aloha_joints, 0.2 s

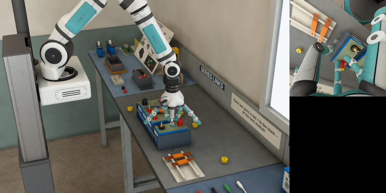R joints 20 36 116 0 28 -88, 496 -161 1000, 0 0 -100, 38 93 0, 36, tips 0 -26 146, 112 -36 130, 15 21 146, -15 21 146, -112 -36 130. Torso joints 862. Base. Camera -43 -1555 1858, 26 86 -44, 95 -30 -3
[0.357, 0.631, 2.022, 0.007, 0.487, -1.544, 0.23, 0.000, -0.026, 0.146, 0.112, -0.036, 0.130, 0.015, 0.021, 0.146, -0.015, 0.021, 0.146, -0.112, -0.036, 0.130, 0.862, 0.000, 0.000, 0.000]

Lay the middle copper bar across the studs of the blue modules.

[0.448, 0.714, 1.957, 0.007, 0.470, -1.718, 0.23, 0.000, -0.026, 0.146, 0.112, -0.037, 0.130, 0.016, 0.022, 0.147, -0.015, 0.021, 0.146, -0.112, -0.036, 0.130, 0.862, 0.000, 0.000, 0.000]
